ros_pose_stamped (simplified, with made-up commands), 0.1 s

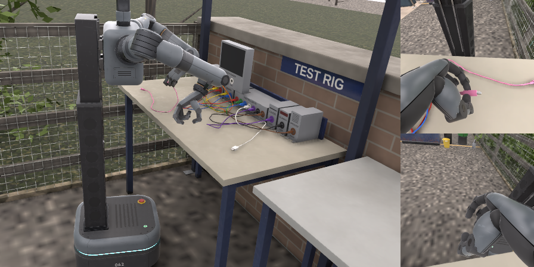R 280 -436 990, 4 -47 -88, -97 19 -15, 18, tips 17 23 108, 26 71 109, 6 44 75, -13 40 67. L 319 293 925, -16 44 -89, 70 68 21, 0, tips 16 -34 107, 25 -54 109, 6 -45 64, -14 -43 57. Base. Camera -25 -1766 1568, 24 88 -41, 97 -23 7
right_pose: {position: {x: 0.2797, y: -0.4361, z: 0.9902}, orientation: {x: 0.604, y: -0.759, z: 0.204, w: 0.134}}
right_gripper: {position: 0.0182}
right_thumb: {thumb_x: 0.0173, thumb_y: 0.0225, thumb_z: 0.1078}
right_index: {index_x: 0.0261, index_y: 0.0705, index_z: 0.1091}
right_middle: {middle_x: 0.0056, middle_y: 0.0439, middle_z: 0.0745}
right_ring: {ring_x: -0.0131, ring_y: 0.0400, ring_z: 0.0670}
left_pose: {position: {x: 0.3194, y: 0.2929, z: 0.9254}, orientation: {x: -0.358, y: -0.903, z: -0.179, w: 0.158}}
left_gripper: {position: 0.0000}
left_thumb: {thumb_x: 0.0162, thumb_y: -0.0336, thumb_z: 0.1074}
left_index: {index_x: 0.0246, index_y: -0.0543, index_z: 0.1088}
left_middle: {middle_x: 0.0056, middle_y: -0.0448, middle_z: 0.0635}
left_ring: {ring_x: -0.0135, ring_y: -0.0428, ring_z: 0.0570}
base: {forward: 0.0000, left: 0.0000, turn_left: 0.000}

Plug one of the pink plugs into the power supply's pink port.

right_pose: {position: {x: 0.2795, y: -0.4363, z: 0.9901}, orientation: {x: 0.604, y: -0.759, z: 0.204, w: 0.134}}
right_gripper: {position: 0.0184}
right_thumb: {thumb_x: 0.0173, thumb_y: 0.0223, thumb_z: 0.1078}
right_index: {index_x: 0.0258, index_y: 0.0707, index_z: 0.1091}
right_middle: {middle_x: 0.0056, middle_y: 0.0439, middle_z: 0.0746}
right_ring: {ring_x: -0.0130, ring_y: 0.0400, ring_z: 0.0669}
left_pose: {position: {x: 0.3458, y: 0.3080, z: 0.9316}, orientation: {x: -0.455, y: -0.857, z: -0.205, w: 0.125}}
left_thumb: {thumb_x: 0.0187, thumb_y: -0.0452, thumb_z: 0.1019}
left_index: {index_x: 0.0236, index_y: -0.0439, index_z: 0.1023}
left_middle: {middle_x: 0.0056, middle_y: -0.0448, middle_z: 0.0640}
left_ring: {ring_x: -0.0134, ring_y: -0.0429, ring_z: 0.0569}
